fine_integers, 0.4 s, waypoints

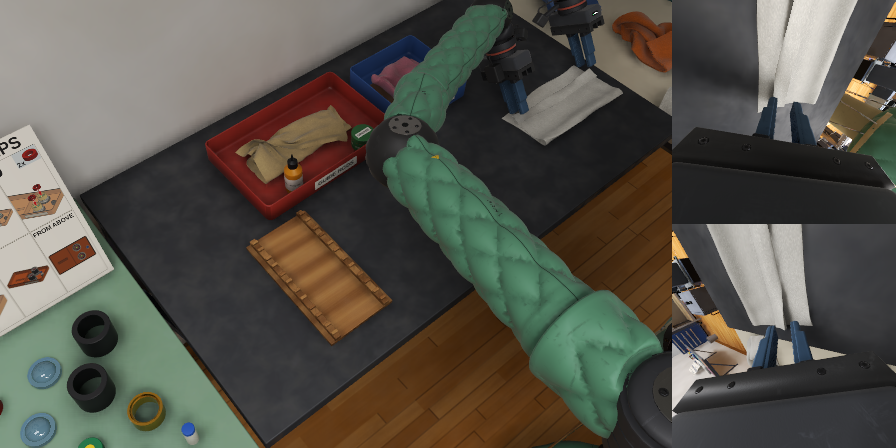R 716 -531 33, -59 0 -81, 81 0 -59, 20. L 708 -297 35, -59 0 -81, -81 0 59, 20. Base. Camera 106 683 1091, 46 -37 -81, -62 -78 0
71639,-53121,3306,-18578,-18599,6097,1983,70797,-29654,3458,18642,-18563,-6044,1987,0,0,0

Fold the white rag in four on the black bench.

72996,-53084,4825,-19220,-19244,5230,1983,72114,-29643,4933,19290,-19212,-5173,1987,0,-2,0
